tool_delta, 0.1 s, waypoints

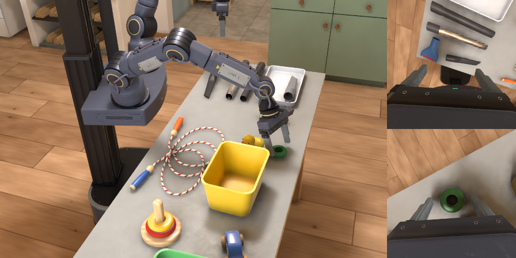R 253 984 1225, 25 94 -24, -69 0 -73, 86. L 87 770 1771, 0 100 0, -9 0 -100, 110. Base. Camera 1778, -3 59 81, 100 5 0

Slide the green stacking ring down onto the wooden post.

R494501514500500499500 L500500500500500500500 B500500500
